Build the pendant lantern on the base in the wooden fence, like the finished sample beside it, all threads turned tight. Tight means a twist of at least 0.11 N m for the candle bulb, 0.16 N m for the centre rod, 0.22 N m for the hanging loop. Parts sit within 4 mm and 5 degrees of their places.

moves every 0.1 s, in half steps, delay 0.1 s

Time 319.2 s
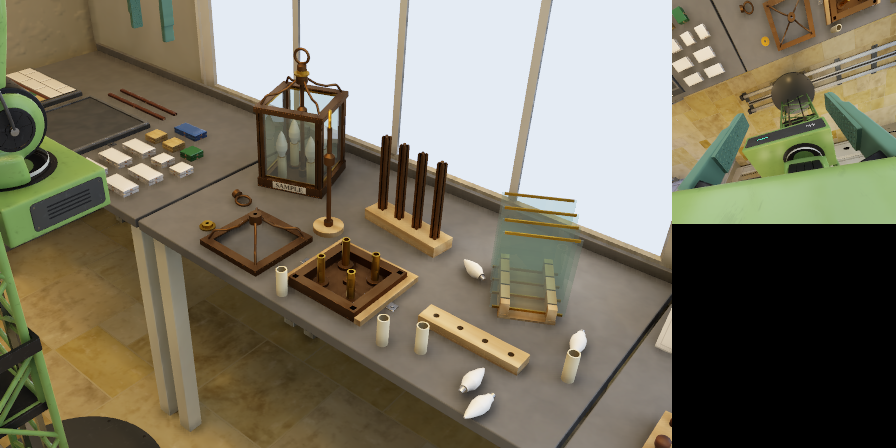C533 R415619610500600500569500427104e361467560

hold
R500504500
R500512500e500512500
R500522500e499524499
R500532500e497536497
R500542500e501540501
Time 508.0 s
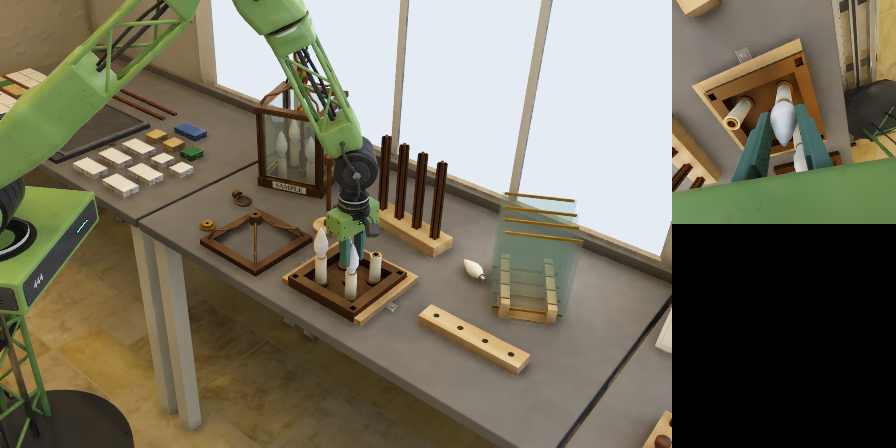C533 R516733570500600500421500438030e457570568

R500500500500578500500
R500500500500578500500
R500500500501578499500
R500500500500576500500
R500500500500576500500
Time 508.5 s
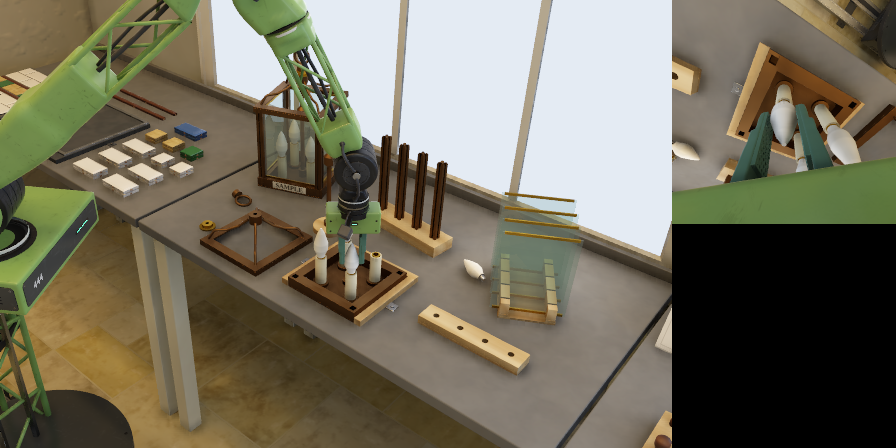C533 R516733570500600500400500505030e457570568

R501500501501578499500
R501500501500580500500
R500500500500580500500
R500500500500580500500
R500500500500580500500
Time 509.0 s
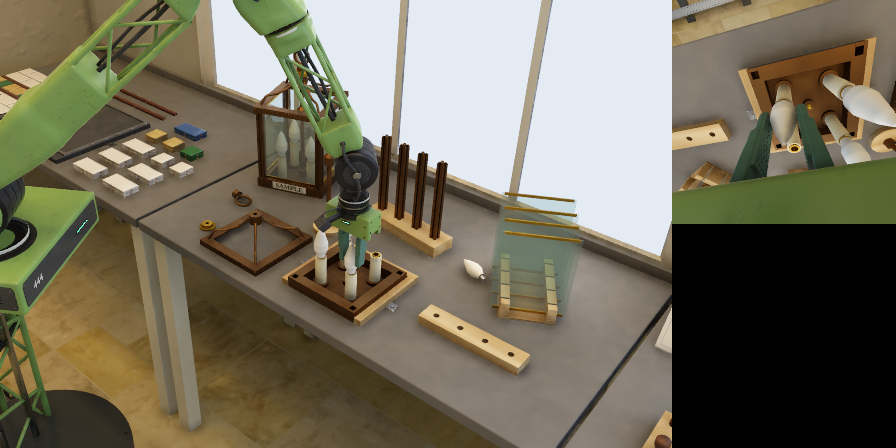C533 R516733570500600500427500569031e457570568

R500500500500576500500
R500500500500550500500
hold
hold
R500500500
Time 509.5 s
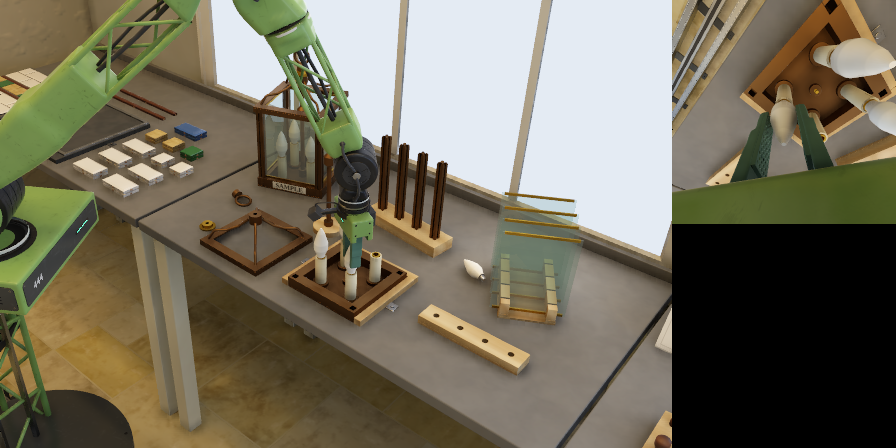C533 R516733570500600500469500595030e457570568

hold
hold
R500500500500502500512
hold
hold
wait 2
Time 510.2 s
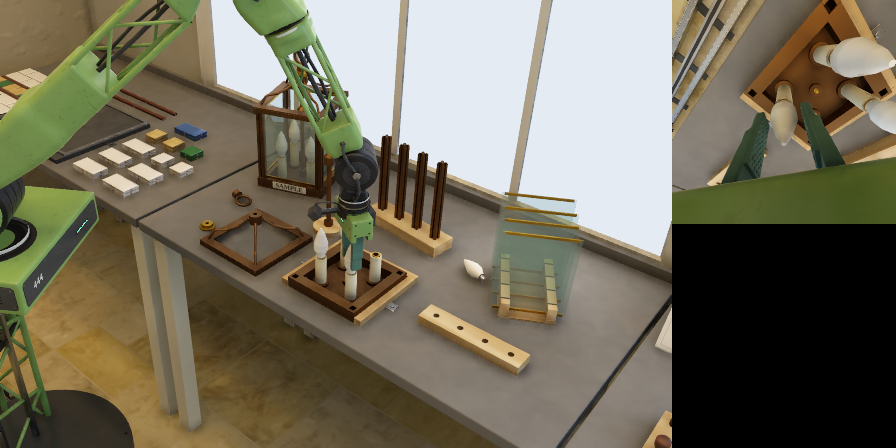C533 R516733570500600500470500595042e457570568

hold
R500480500
R500458500
R500430500
R500412500
R500390500
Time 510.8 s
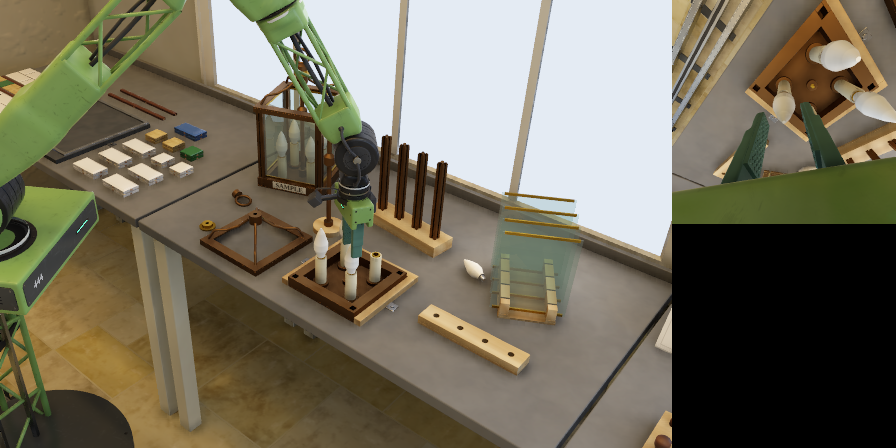C533 R516723570500600500470500595042e452565568

R500380500
R500382500
R500394500
R499420499
R500450500
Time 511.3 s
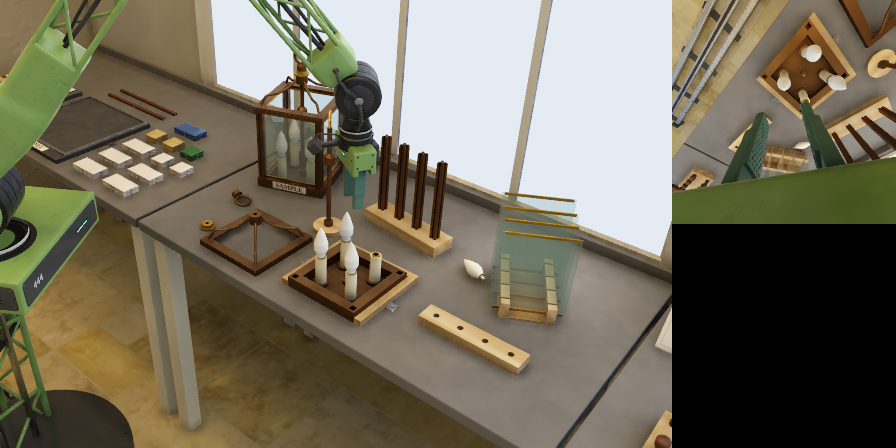C533 R516693570500600500470500595042e434550567

R500476500
hold
hold
hold
hold
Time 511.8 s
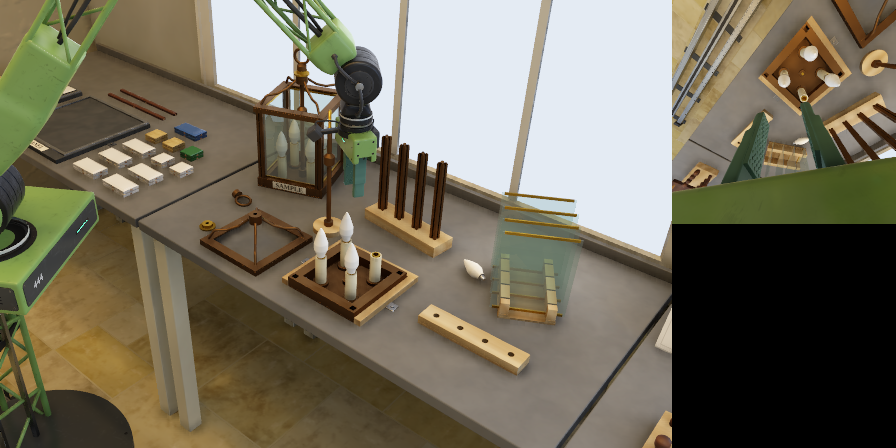C533 R516688570500600500470500595042e430547567

B501500501
B504498508
B510493522
B518488538
R503502500 B525483552
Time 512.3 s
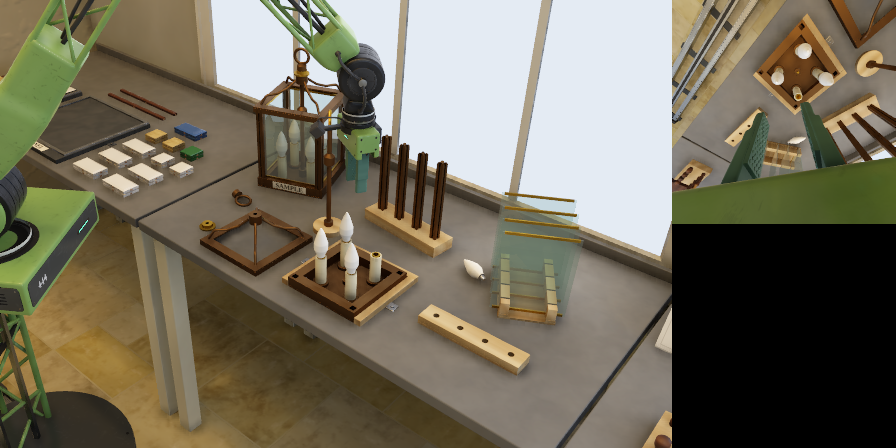C533 R518688576500600500466500594042e432547569

B529478562
B531475569
B532473571
B529472570
B525473564
